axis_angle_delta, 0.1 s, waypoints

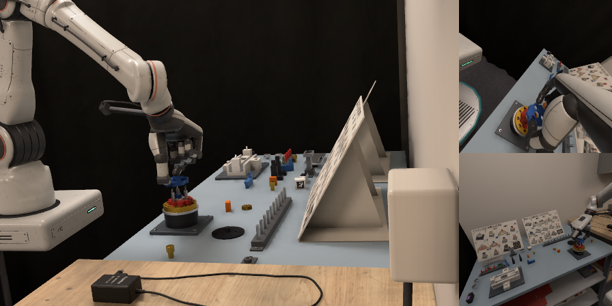R 467 29 119, 0 2 -100, 2 100 2, 29, tips 22 31 157, 24 98 155, 9 64 89, -15 61 79, -32 59 73. Base. Camera 948 -1182 424, -26 95 -19, 96 25 -9

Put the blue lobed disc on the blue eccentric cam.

position: 0.1 0.4 -0.6; rotation: -0.45 0.07 -0.89 1.7; gripper: 1.3; thumb: 0.1 0.8 -0.3; index: 0.1 -0.9 -0.3; middle: 0.0 0.0 0.1; ring: 0.0 0.0 0.0; little: 0.1 0.0 0.1
base: 0.0 0.0 0.0
